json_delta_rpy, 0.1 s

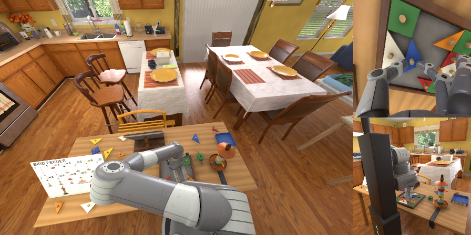R 331 200 51, -5 -3 -100, -87 -49 5, 21, tips 0 -23 176, 30 112 167, 0 21 178, -30 118 163. Base. Camera 18 166 993, 66 7 -75, 11 -99 0

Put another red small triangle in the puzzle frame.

{"arm": {"position": {"x": 3.5, "y": -0.5, "z": 8.4}, "rotation": {"roll": 0.0, "pitch": 0.0, "yaw": 0.5}, "grip": 0.15, "index": {"index_x": 0.0, "index_y": 1.7, "index_z": -1.2}}}
